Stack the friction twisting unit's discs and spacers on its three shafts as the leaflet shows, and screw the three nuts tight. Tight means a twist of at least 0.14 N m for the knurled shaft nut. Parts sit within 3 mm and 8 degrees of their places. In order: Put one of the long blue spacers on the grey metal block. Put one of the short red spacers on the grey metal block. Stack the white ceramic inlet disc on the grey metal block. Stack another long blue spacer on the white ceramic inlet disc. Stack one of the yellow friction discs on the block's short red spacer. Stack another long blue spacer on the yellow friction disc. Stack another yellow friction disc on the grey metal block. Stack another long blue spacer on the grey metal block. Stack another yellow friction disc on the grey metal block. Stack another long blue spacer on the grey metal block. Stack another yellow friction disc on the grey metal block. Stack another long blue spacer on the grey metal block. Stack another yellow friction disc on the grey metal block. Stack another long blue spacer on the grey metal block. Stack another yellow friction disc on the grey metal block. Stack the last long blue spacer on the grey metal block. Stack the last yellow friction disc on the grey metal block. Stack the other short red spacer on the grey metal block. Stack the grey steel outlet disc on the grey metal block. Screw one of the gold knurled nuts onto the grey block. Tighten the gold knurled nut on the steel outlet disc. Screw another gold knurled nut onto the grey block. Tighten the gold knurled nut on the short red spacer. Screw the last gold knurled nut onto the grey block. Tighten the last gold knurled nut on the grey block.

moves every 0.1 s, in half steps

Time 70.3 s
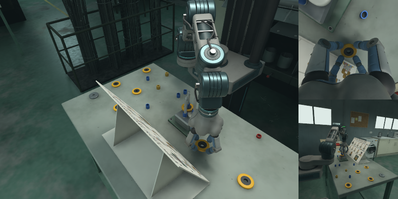C541 R540648363500600500548500412047t500468658i534500657m500534658r468500657e541559431

R492434521500494500500
R491436525500494500500
R489438531500494500500
R490440535502494500500
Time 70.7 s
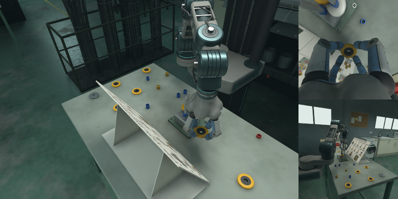C541 R538636367500600499551499414047t500468658i534500657m500534658r468500657e540553438

R488444540502494500500
R487446544500494500500
R485450548500494500500i496499499
R484454550502494500500
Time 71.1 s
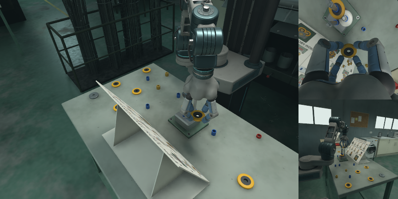C541 R535623377500600499556499417047t500468658i534500657m500534658r468500657e539547449

R482458552502494500500i496499499r505499499
R482462554502494500500i496499499r505499499
R481468561502494500500
R480478559
